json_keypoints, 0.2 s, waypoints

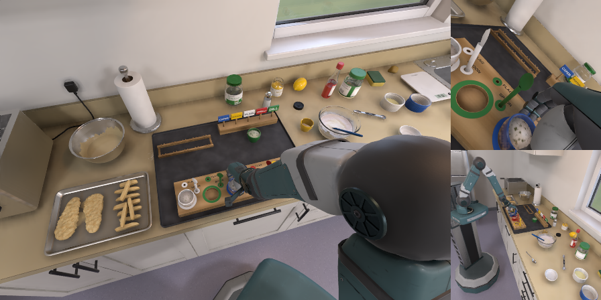R 278 408 54, 0 0 -100, 50 87 0, 51, tips 15 11 124, 24 77 125, 7 77 125. Base. Head 40 55. Camera -4 219 738, 44 37 -82, 64 -77 0
{"arm": {"points": [277.7, 408.1, 174.3, 260.2, 377.5, 54.3, 295.5, 438.8, 54.3], "thumb": [15.4, 11.2, 124.2], "index": [24.2, 77.0, 125.3], "middle": [6.6, 77.0, 125.3]}, "base": [0.0, 0.0, 0.000], "head": [0.696, 0.954]}

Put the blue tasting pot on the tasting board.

{"arm": {"points": [277.9, 408.1, 173.8, 258.7, 374.9, 53.8, 296.9, 441.5, 53.8], "thumb": [15.4, 7.2, 124.2], "index": [24.2, 81.0, 125.3], "middle": [6.6, 81.0, 125.3]}}
